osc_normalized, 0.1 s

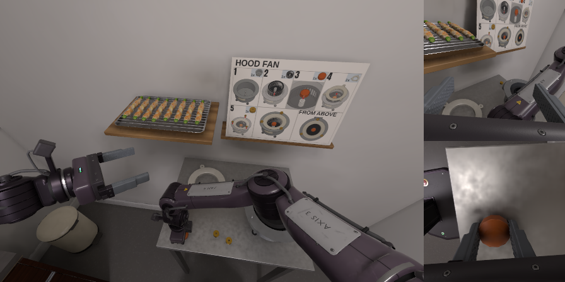R 358 123 18, 0 0 -100, 100 -7 0, 38. L 393 196 446, 56 -80 -22, -79 -60 14, 110. Base. Head 0 44. Camera 136 4 776, 72 0 -70, 0 -100 0

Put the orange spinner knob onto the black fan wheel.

[0.021, -0.062, 0.093, 0.028, -0.054, 0.022, 1.00, 0.000, 0.003, 0.000, 0.000, 0.000, 0.000, -1.00, 0.000, 0.000, 0.000, 0.000, 0.000]
